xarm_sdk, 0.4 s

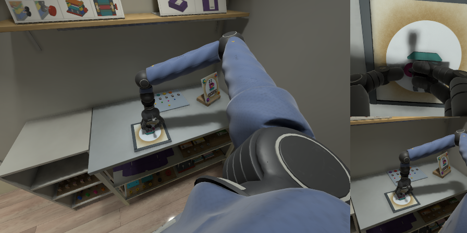R 660 -339 820, -1 0 -100, 38 93 -1, 14, tips 0 -20 159, 15 16 160, -15 17 161. Camera 118 -62 1492, 54 -48 -69, -66 -75 0
arm.set_servo_cartesian([660.4, -339.0, 819.9, -179.6, -0.8, 157.9])
arm.set_gripper_position(77)
arm.move_thumb(0.0, -20.0, 158.9)
arm.move_index(15.2, 16.0, 160.3)
arm.move_middle(-15.2, 16.7, 160.6)

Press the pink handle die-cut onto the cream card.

arm.set_servo_cartesian([661.0, -338.8, 824.3, -179.9, -0.7, 157.9])
arm.set_gripper_position(86)
arm.move_thumb(0.0, -19.8, 158.8)
arm.move_index(15.2, 17.5, 160.3)
arm.move_middle(-15.2, 18.5, 160.5)
